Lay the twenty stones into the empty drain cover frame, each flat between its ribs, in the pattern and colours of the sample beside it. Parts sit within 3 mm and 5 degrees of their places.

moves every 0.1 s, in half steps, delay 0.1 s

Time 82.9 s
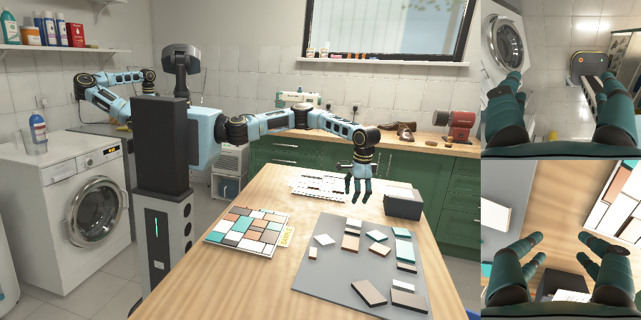C518 R609606498501600506496494600050t519467631i519533631m481533631r481467631e567547559 L385572649499600500594500465112t519566631i519434631m481434631r481566631e331527596

R506504367494468498500
R506506367494468498500
R505510371494468498500
R504512379494468498500
R503514397494470498500
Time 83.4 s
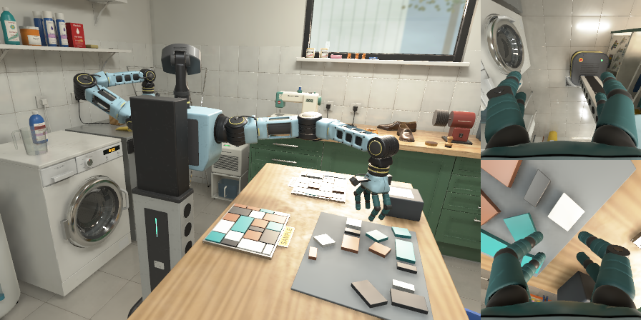C518 R611607470500600503473497596050t519467631i519533631m481533631r481467631e569552533 L385572649499600500594500465112t519566631i519434631m481434631r481566631e331527596

R503516422497474497500
R501516451497480497500
R501512475
R500506492
hold
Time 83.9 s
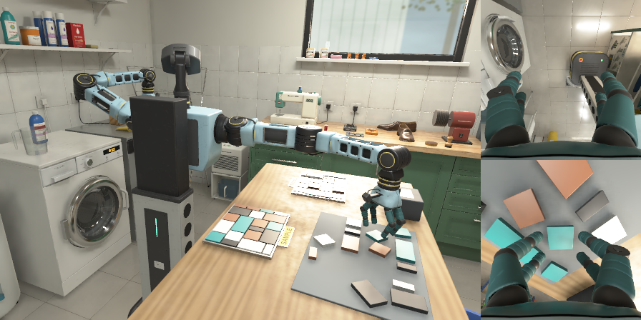C518 R611611455499600500456499590050t519467631i519533631m481533631r481467631e564558514 L385572648499600500594501465112t519566631i519434631m481434631r481566631e331527596

hold
hold
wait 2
R498498501
hold
hold
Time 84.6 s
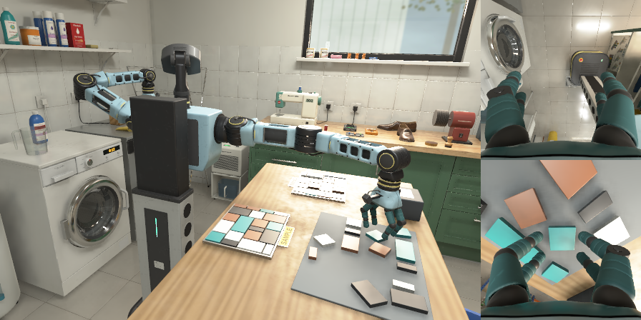C518 R611611454500600500456500590050t519467631i519533631m481533631r481467631e564558514 L385572649499600500594501465112t519566631i519434631m481434631r481566631e331527596

R498498501
hold
hold
hold
R499512504
R500526506500498500500
